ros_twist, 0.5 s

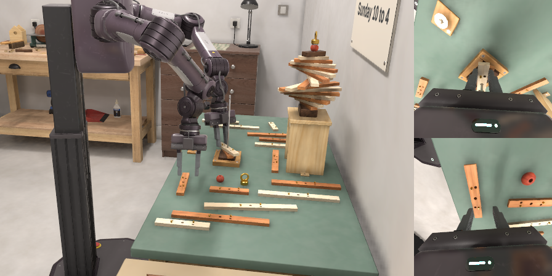R 313 -337 54, -5 -25 -97, 98 -19 0, 44. L 463 -92 57, 9 -24 -97, 93 36 0, 23. Base. Camera 203 -1572 627, 13 93 -34, 99 -13 2

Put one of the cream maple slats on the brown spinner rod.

right_twist: {linear: {x: 0.000, y: 0.000, z: 0.000}, angular: {x: 0.00, y: 0.00, z: 0.00}}
right_gripper: {position: 0.044}
left_twist: {linear: {x: 0.000, y: -0.001, z: -0.004}, angular: {x: 0.00, y: 0.00, z: 0.00}}
left_gripper: {position: 0.044}
cmd_vel: {linear: {x: 0.000, y: 0.000}, angular: {z: 0.000}}
